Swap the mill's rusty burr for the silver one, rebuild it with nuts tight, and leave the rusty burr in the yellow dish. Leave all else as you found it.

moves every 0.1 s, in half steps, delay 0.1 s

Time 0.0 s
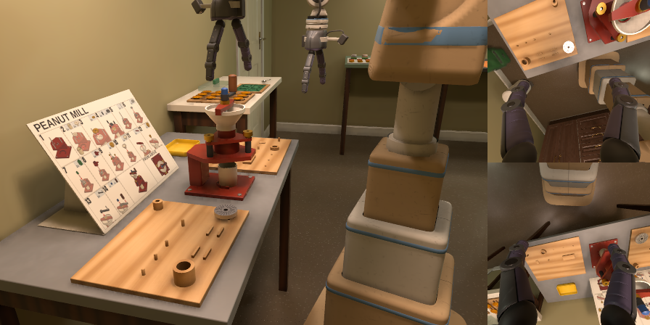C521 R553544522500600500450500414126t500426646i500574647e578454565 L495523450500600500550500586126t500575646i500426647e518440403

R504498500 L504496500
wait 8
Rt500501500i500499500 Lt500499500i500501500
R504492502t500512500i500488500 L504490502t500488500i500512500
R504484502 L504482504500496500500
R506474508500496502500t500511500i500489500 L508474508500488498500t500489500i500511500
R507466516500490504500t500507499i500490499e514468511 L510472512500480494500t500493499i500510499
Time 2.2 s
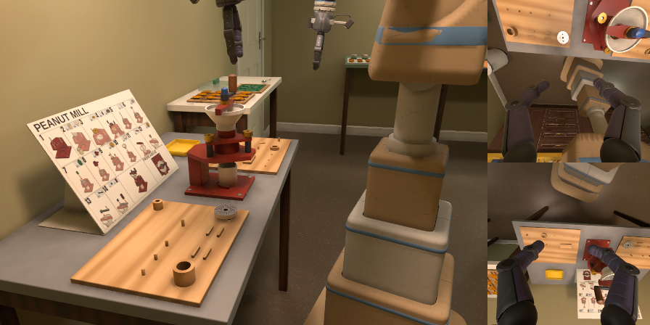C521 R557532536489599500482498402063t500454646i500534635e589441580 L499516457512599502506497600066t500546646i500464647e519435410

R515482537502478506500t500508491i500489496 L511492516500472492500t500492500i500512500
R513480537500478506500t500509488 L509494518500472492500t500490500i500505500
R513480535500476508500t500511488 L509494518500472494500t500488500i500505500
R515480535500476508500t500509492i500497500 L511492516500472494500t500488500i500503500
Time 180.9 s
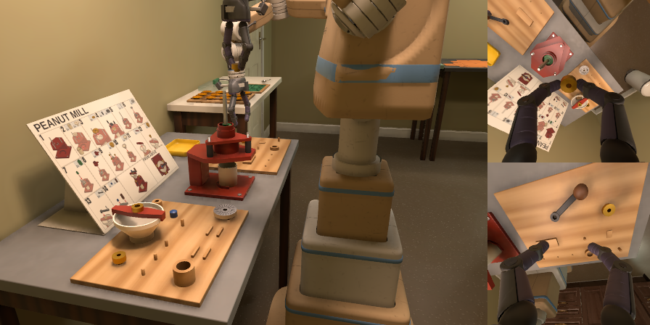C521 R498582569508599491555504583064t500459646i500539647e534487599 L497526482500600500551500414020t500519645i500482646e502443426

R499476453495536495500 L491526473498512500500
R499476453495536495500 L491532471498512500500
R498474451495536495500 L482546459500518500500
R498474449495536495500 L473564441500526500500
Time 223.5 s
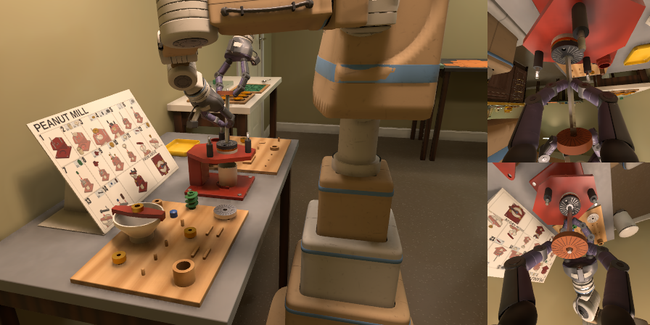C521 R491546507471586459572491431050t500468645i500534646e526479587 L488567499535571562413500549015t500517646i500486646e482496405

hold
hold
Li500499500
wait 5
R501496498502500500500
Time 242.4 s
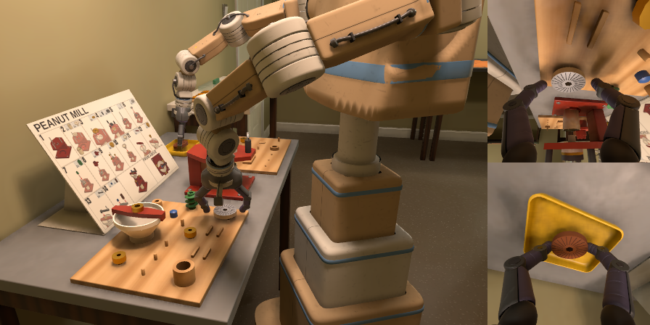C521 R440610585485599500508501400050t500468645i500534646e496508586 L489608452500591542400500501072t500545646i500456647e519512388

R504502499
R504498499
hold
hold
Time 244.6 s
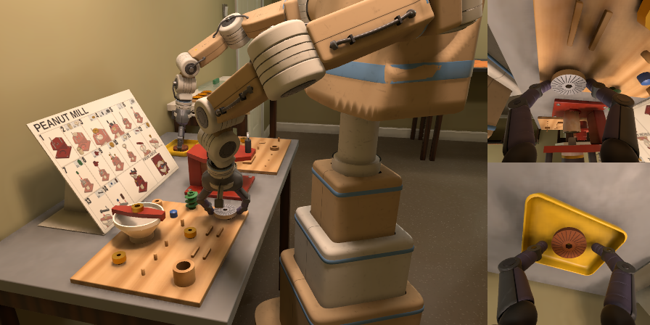C521 R440611585484599500508501400072t500457646i500546646e496509585 L489609452500591542400500501051t500534646i500467646e519513388

Ri500499500 Lt500471490i500541484
Lt500472491
Ri500498500
hold
R504490499i500497501
R504476499
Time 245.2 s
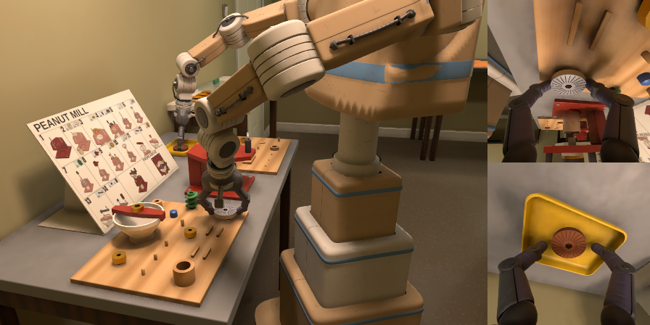C521 R440611585484599500508501400070t500457646i500544646e497509586 L489609452500591542400500501050t500533645i500466646e519513388

R502456498
R502438498i500499500
R505436497 L503492496
R504446499 L503486496
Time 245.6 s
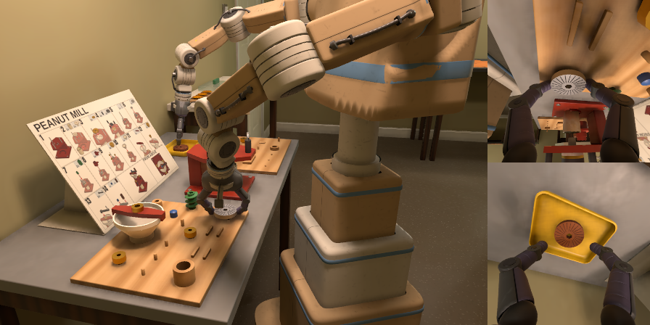C521 R440600585484599500508501400068t500457646i500542647e498502590 L489609452500591542400500501050t500533645i500466646e520512388

R504466499 L502476498
L502464498
R503494496 L502460498
L502464498
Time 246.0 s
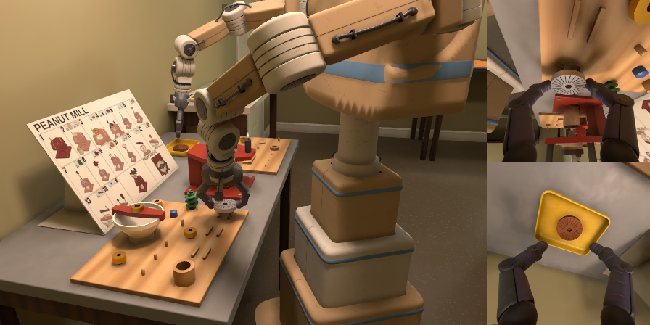C521 R440596585484599500508501400068t500457646i500542647e499499592 L489602452500591542400499500050t500533645i500466646e519509386

L504476499
R502496498 L502488498
hold
hold
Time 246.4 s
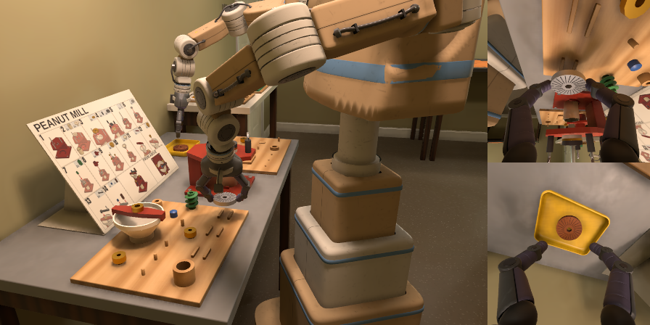C521 R440596585484599500508501400068t500457646i500542647e498499591 L489600452500591542400500501050t500533645i500466646e519507385

hold
R507482497t500504500i500495499
R512470492500496502500t500513499i500482497
R529462477499486506500t500507500i500490499
R549462461496476509500t500498500i500503500e537474548
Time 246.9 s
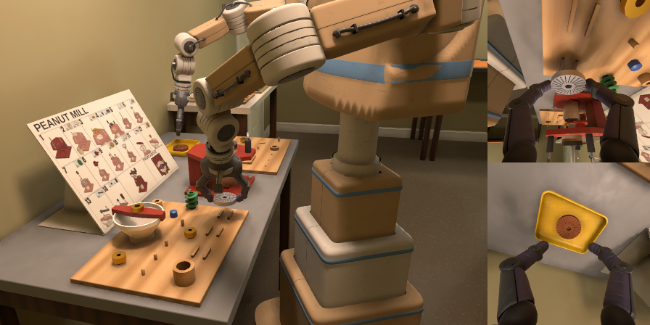C521 R441593584483599499510501401052t500465645i500533646e502496596 L489600452500591542400500501050t500533645i500466646e519507385

R565466450496470511500e543474550
R571470443496466511500e550486547
R571472441496464511500e547496540
R571476443494464511500e542500533
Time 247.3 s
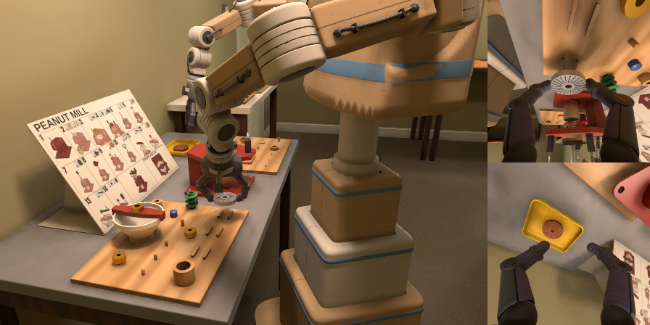C521 R456586572475596491535501406063t500460646i500539646e513493607 L490600452500591542400500501050t500533645i500466646e519507385

R571474441492464511500
R573476442492464511500
R571476443492466511500
R569478443492466511500
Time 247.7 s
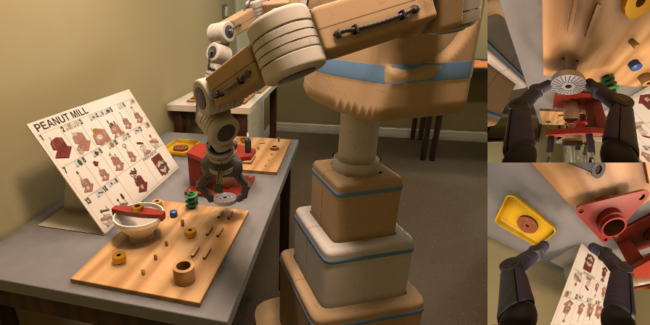C521 R469582561471594481556500417064t500460646i500540646e522493613 L489600452500591542400500501050t500533645i500466646e519507385

R562494449493468507500
R551512460493474505500
R532522476495484503500
R512524490
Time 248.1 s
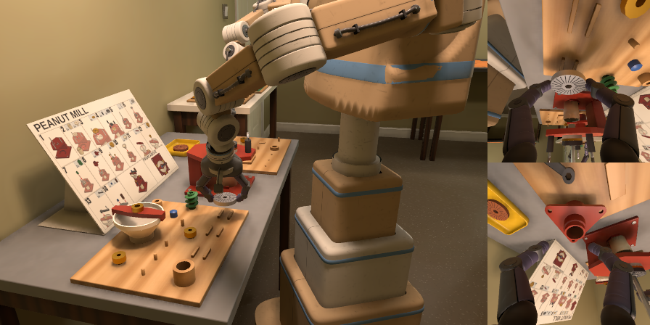C521 R480582551471591470572500430064t500460646i500540646e526495615 L489600452500591542400500501050t500533645i500466646e519507385

R505516497
hold
hold
hold
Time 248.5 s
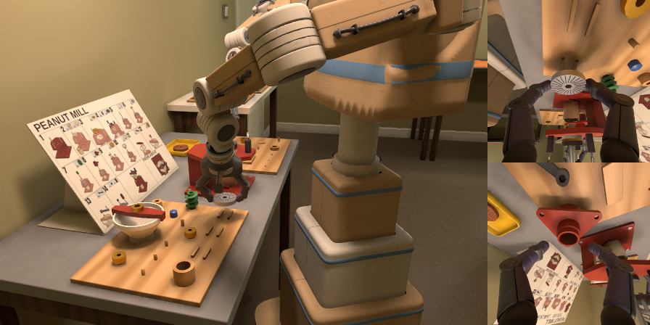C521 R481585551471591470573500431064t500460646i500540646e526496615 L489600452500591542400500501050t500533645i500466646e519507385

R500496498
R499496496 L503496496 B500500498
R497496493500498502500 L504496493500498500500 B500500496
R496496491 L506496491500496500500 B500500494
R496498489500496500500 L506496489 B500500493
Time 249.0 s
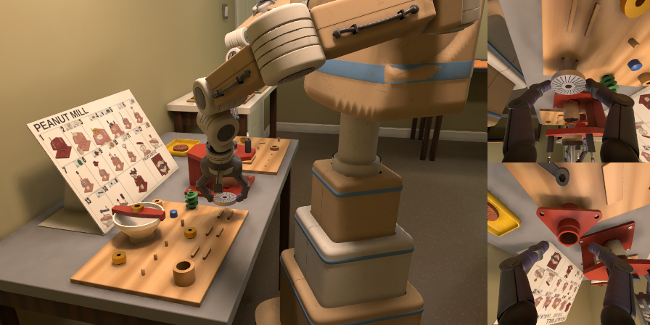C521 R481585551471591469573500431064t500460646i500540646e526496615 L489600452500591542400500500050t500533645i500466646e519507385

R495498485 L507496487502496500500 B500500491
R491496482500496500500 L507496485502496500500 B500500489
R489496482500494500500 L509496481500494500500 B500500487
R487498480500494500500 L509496481500494500500 B500500485
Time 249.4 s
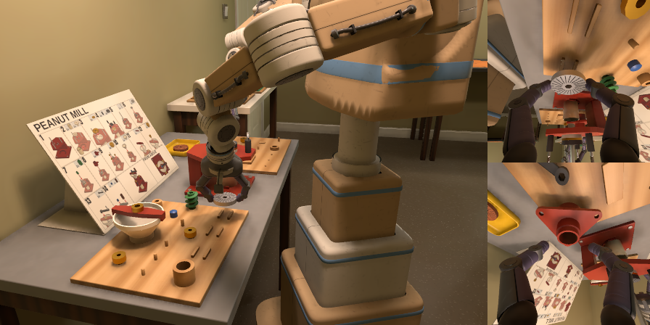C521 R481585550471591469573500431064t500460646i500540646e526496614 L489600452500591543400500500050t500533645i500466646e517507383

R488498476500494500500 L509496479500494500500 B500500484
R486496474500492500500 L509498477500494500500 B500500482
R483496473500492500500 L512498473500492500500 B500500481
R483496472500492502500 L511496473500492500500 B500500480
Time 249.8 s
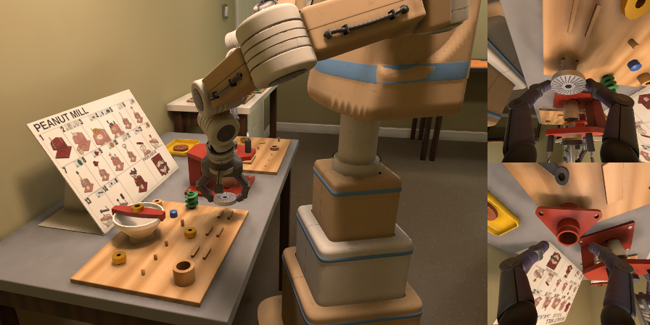C521 R481585550472591469573500432064t500460646i500540646e527496614 L489600452500591542400500500050t500533645i500466646e514508381

R483496470500492502500e463494474 L511496473500492500500 B500500479
R483496468500490500500e460490474 L513496473500490500500 B500500478
R479496466500490500500e460496473 L514496471500490500500 B500500476
R480498467500490500500 L514496469500490500500 B500500476
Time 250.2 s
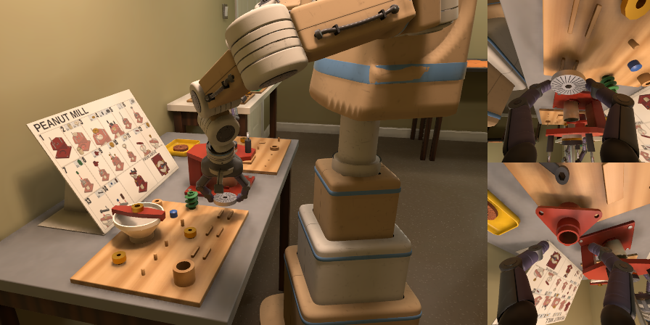C521 R481585550471591469573500432064t500460646i500540646e528495612 L489600452499591542400500500050t500533645i500466646e510507379

R479498467500492500500 L513498469500492498500 B500500476
R479496465500490500500 L513498468500492500500 B500500476
R480496466500490500500 L512498470500490500500 B500500476
R480496464500490502500 L514496470500490500500e514494474 B500500475
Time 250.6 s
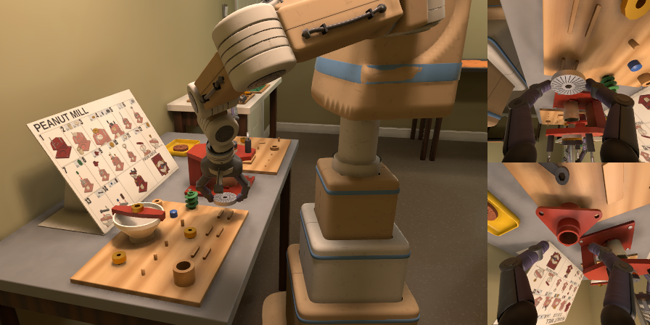C521 R481585550472591469573499432064t500460646i500540646e530495611 L490600452500591542400500500050t500533645i500466646e506507378

R479496467500490502500 L515496470500490500500e513492474 B500500476
R480496467500490500500 L512496469500490500500 B500500476
R480498467500492500500 L512496471500492500500 B500500477
R479496468500492500500 L512496471500492500500 B500500477
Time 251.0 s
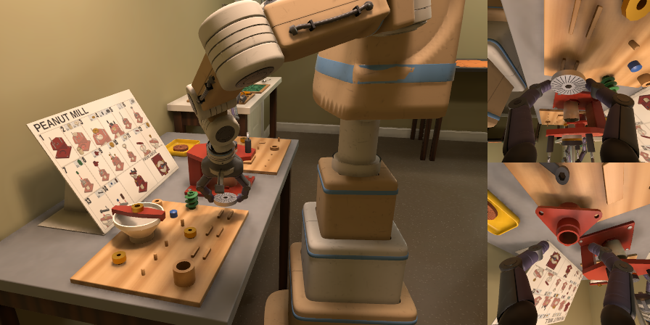C521 R481585550472591469573500432064t500460646i500540646e533495609 L490600452500591542400500500050t500533645i500466646e502506377

R483496470500492500500 L511498473500492500500 B500500478
R483496472500492502500 L511498474500492500500 B500500479
R484498474500492502500 L511496476500492500500 B500500481
R486498476500492500500 L511496478500492500500 B500500483
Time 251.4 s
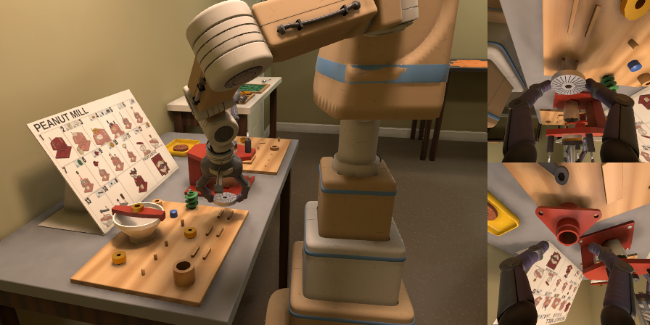C521 R481585550471591469573500431064t500460646i500540646e535495607 L489600452500591542400500500050t500533645i500466646e499506376

R486498478500494500500 L511496478500492500500 B500500483
R488496480500494500500 L509498480500494500500 B500500484
R490496482500494500500 L509498484500496500500 B500500486
R490498484 L507496486500496500500 B500500489
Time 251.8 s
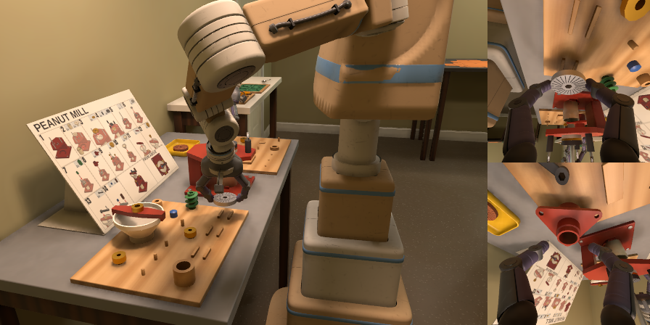C521 R481585550471591469573500432064t500460646i500540646e537495605 L490600452500591542400500500050t500533645i500466646e496506376

R493498487500496502500 L506496489500496500500 B500500490
R495496489 L504496491 B500500492
R496496493500498500500 L504496493500498500500 B500500494
R499498496 L505496495 B500500496
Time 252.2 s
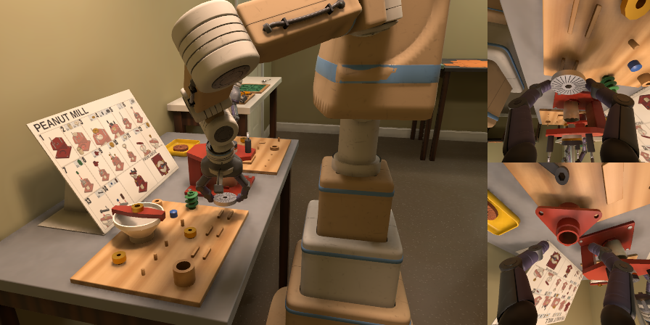C521 R481585550471591469573500431064t500460646i500540646e538496604 L489600452500591542400500500050t500533645i500466646e495506376

R500498498 L503498497500498500500
hold
L502496500
hold
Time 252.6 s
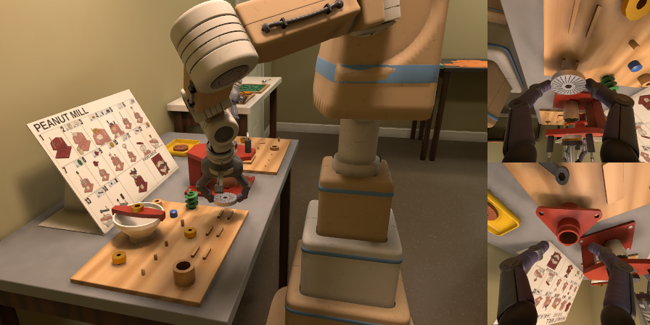C521 R481585550471591469573500431064t500460646i500540646e538496604 L490600452500591542400500500050t500533645i500466646e495506376

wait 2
L502484500
L502470500
L503446503
L502428510
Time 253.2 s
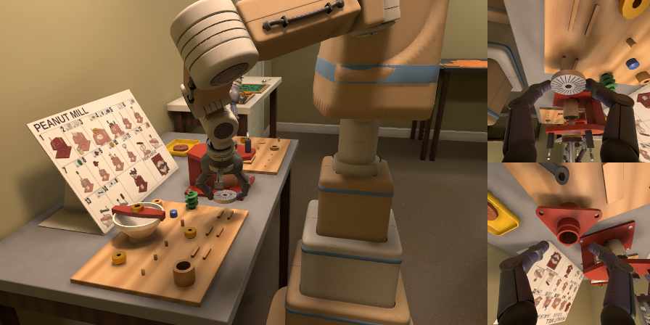C521 R481585550471591469573500431064t500460646i500540646e538496604 L490596452500591542400500500050t500533645i500466646e495503374

L502414518500498500500
L502408524500496500500
L502406534500494500500
Re497504497 L502408543500494500500e478440536
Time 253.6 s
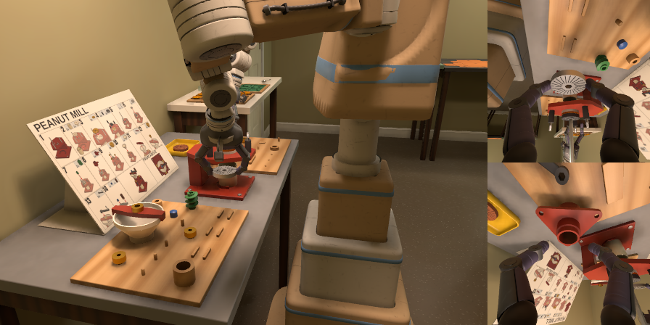C521 R481585550471591469573500431064t500460646i500540646e538496604 L490578456499591542400500497050t500533645i500466646e493493376

L502408551500494498500e476436545
L501408555502492500500e481438550
L502410559502492500500e485438555
L503414561502492500500
